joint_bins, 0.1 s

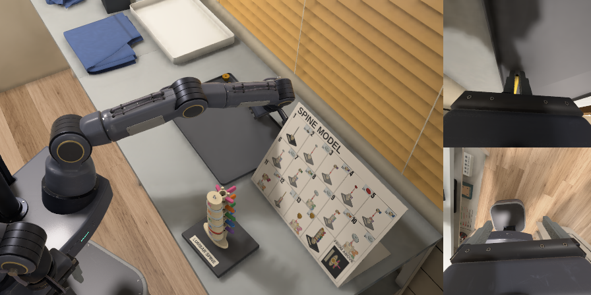R joints -20 8 3 104 -19 77 29, 370 -151 1043, 0 0 -100, 0 -100 0, 110. L joints 43 64 -29 29 -16 80 105, 353 745 801, -45 23 -87, -46 -89 0, 9. Torso joints 466. Base. Camera 866 -298 1981, -35 55 -76, 85 53 -1

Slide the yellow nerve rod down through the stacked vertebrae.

128 128 128 128 128 128 128 255 128 127 128 128 128 129 127 0 128 128 128 128
